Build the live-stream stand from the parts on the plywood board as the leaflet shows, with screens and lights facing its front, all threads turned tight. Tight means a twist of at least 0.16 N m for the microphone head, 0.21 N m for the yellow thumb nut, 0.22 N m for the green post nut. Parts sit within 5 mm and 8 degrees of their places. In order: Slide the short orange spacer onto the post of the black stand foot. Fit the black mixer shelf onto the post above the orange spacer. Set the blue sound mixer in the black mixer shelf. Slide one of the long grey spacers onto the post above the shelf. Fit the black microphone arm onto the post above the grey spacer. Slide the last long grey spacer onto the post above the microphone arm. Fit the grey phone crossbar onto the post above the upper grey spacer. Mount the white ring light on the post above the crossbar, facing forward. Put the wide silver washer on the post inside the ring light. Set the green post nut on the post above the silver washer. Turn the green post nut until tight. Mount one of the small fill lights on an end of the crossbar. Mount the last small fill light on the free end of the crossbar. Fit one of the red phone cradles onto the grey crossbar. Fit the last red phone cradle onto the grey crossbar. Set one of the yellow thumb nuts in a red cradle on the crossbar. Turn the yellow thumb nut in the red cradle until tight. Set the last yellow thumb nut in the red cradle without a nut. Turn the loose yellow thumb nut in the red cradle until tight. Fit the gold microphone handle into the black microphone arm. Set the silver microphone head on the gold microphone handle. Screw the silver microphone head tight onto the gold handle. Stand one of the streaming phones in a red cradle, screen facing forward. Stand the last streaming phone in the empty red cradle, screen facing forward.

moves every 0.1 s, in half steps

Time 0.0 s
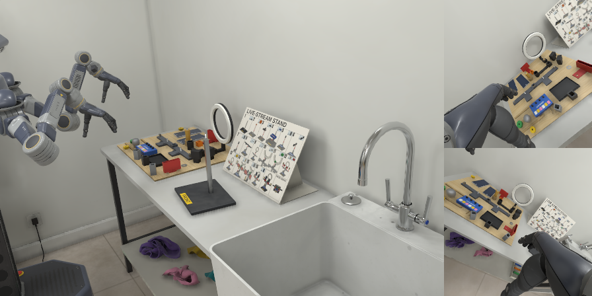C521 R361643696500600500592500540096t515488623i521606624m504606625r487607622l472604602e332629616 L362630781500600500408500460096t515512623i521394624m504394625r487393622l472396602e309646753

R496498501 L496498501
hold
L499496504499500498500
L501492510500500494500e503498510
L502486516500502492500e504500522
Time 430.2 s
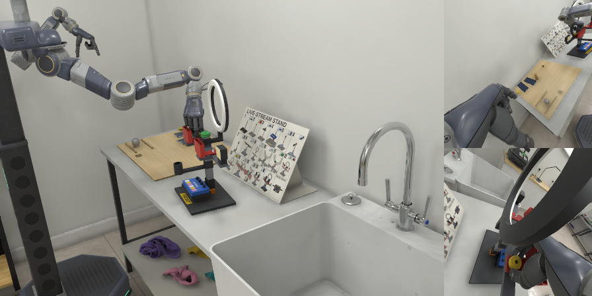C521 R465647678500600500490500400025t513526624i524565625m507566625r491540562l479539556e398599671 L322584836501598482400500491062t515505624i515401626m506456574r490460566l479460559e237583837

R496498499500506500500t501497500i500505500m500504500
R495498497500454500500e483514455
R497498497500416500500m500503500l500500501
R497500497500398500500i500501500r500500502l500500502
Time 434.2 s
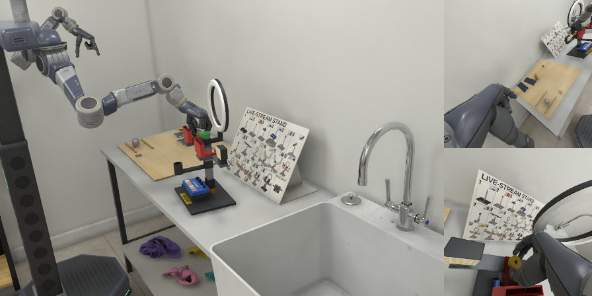C521 R465647678500600499600500492024t515527624i524567625m506567625r490540565l479539559e373605636 L322584836501598482400500491062t515505624i515401626m506456574r490460566l479460559e237583837

R499500498501572502500t501513497i499495499
R499500498500598500500t502510497i499496499r500500497e554504560
R499498498499610498500t502512497i499495499m500494498r500500497l501500497
R501498498500612500500e569486585
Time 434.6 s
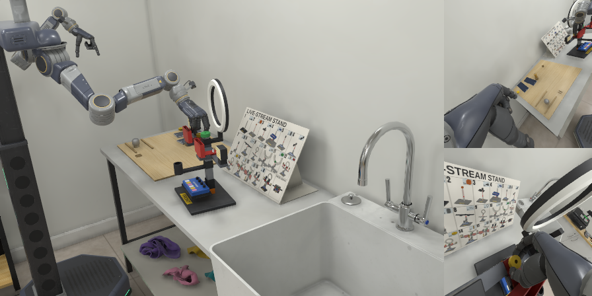C521 R465647678500600500574500432023t515529624i524566625m506566625r490540562l479539556e383606648 L322584836501598482400500491062t515505624i515401626m506456574r490460566l479460559e237583837

R499498498498612501500m500493498l500500498
R499498498498610501500t501506498i500498499m500497499l500501500
R499498496500606500500t501500500i500501500m500501500r500500501l500500502e558460596
R498498499500582500500t500499500i500502500m500502500
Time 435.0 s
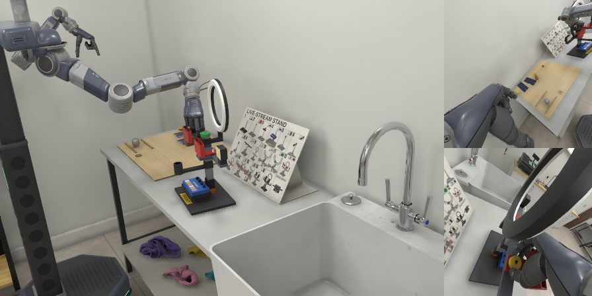C521 R465647678499600500501500400024t514527624i524566625m506566625r490540561l479539555e396601668 L322584836501598482400500491062t515505624i515401626m506456574r490460566l479460559e237583837

R498498499498538501500t501498500i500504500m500504500
R497498497498488501500t501497500i500504500m500504500
R497498497500440500500
R495500497500410500500t500497500i500502500r500500502l500500501e457532419
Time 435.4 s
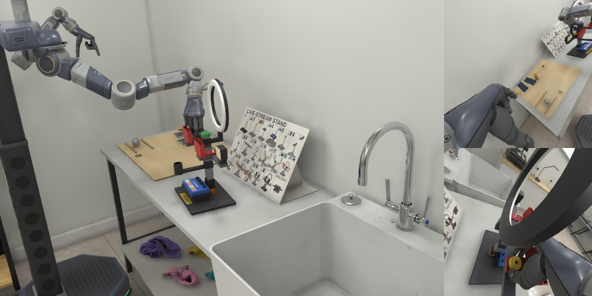C521 R465647678499600500505500400031t515524624i524570625m506571625r491540562l479539556e396601667 L322584836501598482400499491062t515505624i515401626m506456574r490460566l479460559e237583837

R498500499500396500500l500500502
R498500499500392500500i500501500r500500503
R498498501502390499500t500499500l500500502e437516414
R498498501502390499500t500504500i500496500m500495500r499501502l500500502
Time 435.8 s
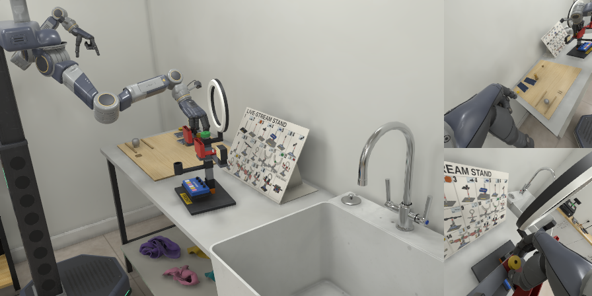C521 R465647678499600499576500435034t515523624i524571625m506571625r491540564l479539558e383606647 L322584836501598482400500491062t515505624i515401626m506456574r490460566l479460559e237583837

R498500499500390500500e439498430
R498498499500408500500
R499496498501452498500t500503500i500496500m500497500r500500501
Rt500500501i500501500m499500500
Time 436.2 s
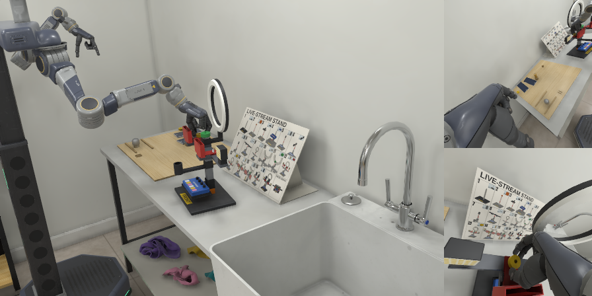C521 R465647678500600498600500492025t515527624i524568625m506567625r490540566l479539560e373606637 L322583836501598482400500491062t515505624i515401626m506456574r490460566l479460559e237583837

R500498500502502499500t501503499i500499499m500498499r500500499l500500499
R498498501502520501500t501508498i499497499m500496498r500500497l501500497
R498500499501560502500t501511497i499495499m500495498e529502529
R500500500500592500500t501511497i499495499m500494498r500500497
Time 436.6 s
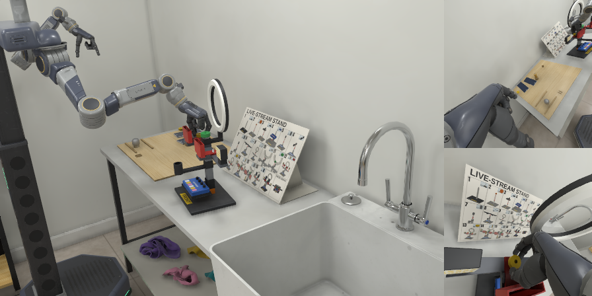C521 R464647678499600500596501472023t514528624i523567625m506565624r490540564l479539558e376606639 L322583836501598482400500491062t515505624i515401626m506456574r490460566l479460559e237583837

R500498500499608498500t502510497i499495499r500500497l501501497e563498572
R500498500498612501500t503512497i500494499m500494498
R501498498498612501500r500500497e571480590
R499498498498610501500t502507498i500497499m500497499r500500499
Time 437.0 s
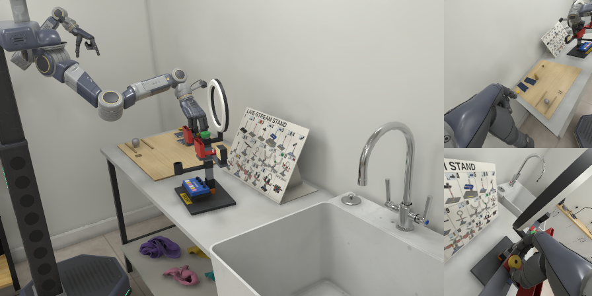C521 R465647678499600500545500411021t513528624i524565625m506564624r490540561l479540555e389605656 L322584836501598482400500491062t515505624i515401626m506456574r490460566l479460559e237583837

R499498498498606501500t501502500i499500500m499500500r500500501l500500501
R499498498500594500500t500499500i499502500m500502500
R498498499500556500500t501498500i500504500m500503500
Rt501498500i500504500m501504500
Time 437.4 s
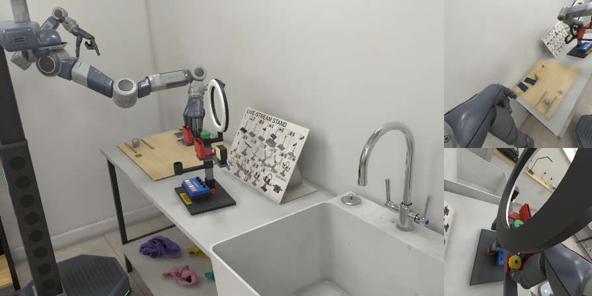C521 R465647678499600500483500401025t513527624i523567625m506567624r490540562l479540556e398599673 L322584836501598482400499491062t515505624i515401626m506456574r490460566l479460559e237583837

Rt501498500
Ri500501500
R498498499499490498500
R499498498499454498500e482516457
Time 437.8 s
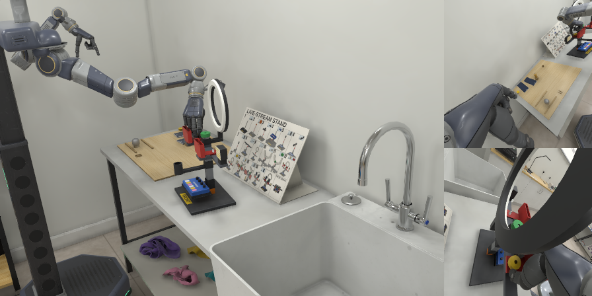C521 R465647678500600500485500401030t514525624i523570625m507569625r490540562l479540556e398599672 L322584836501598482400500491062t515505624i515401626m506456574r490460566l479460559e237583837

R499500498500418500500
R498500499500398500500t501499500i500501500m500502500r500500502l500500502
R497500497500392500500t501498500l500499502e444526410
R498500499500392500500r500500502l500499502
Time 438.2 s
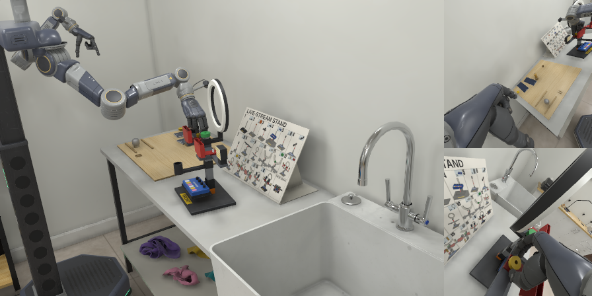C521 R465647678499600499554500416032t514524624i523570625m507571625r490540563l479540557e388605654 L322584836501598482400500491062t515505624i515401626m506456574r490460566l479460559e237583837

R498500501500392500500t501502501i500499501m500498501r500500503l500499503e436510418
R498498501502390499500t501503501i500497501m500496501
R498498499502396499500t500504501e446494438
R499496498501434498500t500505500i500495500m500495500
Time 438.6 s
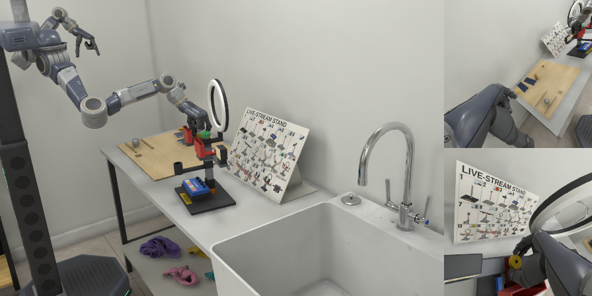C521 R465647678499600499598500482027t515526625i523568626m507568626r490540566l478539560e374606638 L322584836501598482400500491062t515505624i515401626m506456574r490460566l479460559e237583837

Rt500505499i500497499m499498499l501501499
Rt501510497i500495498m499495498r500501498l501501498
R499500498500508500500t501513496i499494498m499494497r500500497l501500497
R498498499500542500500l501500497
